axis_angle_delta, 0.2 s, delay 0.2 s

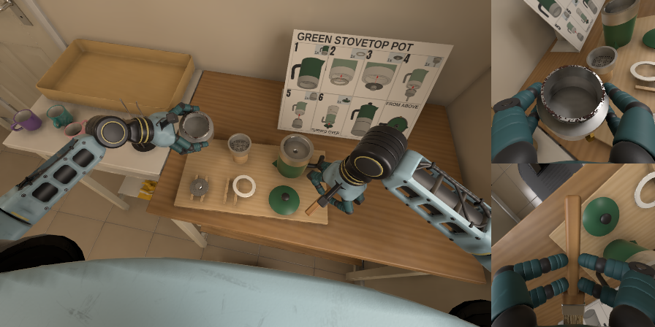R 355 -163 119, 5 6 -100, 64 77 8, 10, tips 19 -13 108, 19 13 108, -19 13 108, -19 -13 108. L 484 200 140, 54 -61 -58, -84 -37 -40, 83, tips 19 49 131, 19 -50 132, -19 -53 132, -19 52 132. Base. Head 8 62. Camera 117 9 674, 46 7 -88, 14 -99 0

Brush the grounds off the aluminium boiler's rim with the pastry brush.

right position: 0.0 13.4 2.5; rotation: -0.03 -0.10 0.99 48.5; gripper: 0.0; thumb: 0.0 0.6 -0.3; index: 0.0 -1.0 -0.6; middle: 0.0 -0.9 -0.6; ring: 0.0 0.9 -0.6
left position: 0.0 0.1 0.0; rotation: -0.48 -0.83 -0.29 0.1; gripper: 6.8; thumb: 0.0 -1.5 0.0; index: 0.0 2.3 0.0; middle: 0.0 2.6 0.0; ring: 0.0 -2.6 0.0
base: 0.0 0.0 0.0
